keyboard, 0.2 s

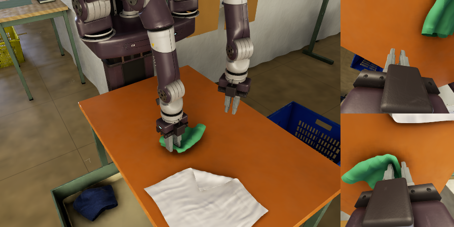R -9 651 652, 0 100 0, -79 0 -62, 23. L 196 569 742, 0 100 0, -89 0 46, 15. Base. Camera 1481, -2 62 79, 100 3 0

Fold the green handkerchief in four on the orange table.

R> d1 r21 w1 q1
